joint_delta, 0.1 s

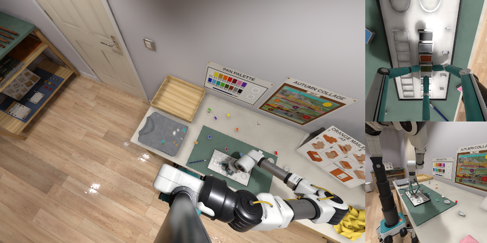R joints 60 67 -110 119 -125 50 95, 252 -228 837, 0 14 -99, -85 52 7, 27, tips 0 -22 199, 19 11 199, -13 7 197. Torso joints 540. Base. Camera 24 12 2038, 33 15 -93, 40 -92 -1

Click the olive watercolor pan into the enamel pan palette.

R494498500495494494503485t500502500i498497500m501500500 B500500500
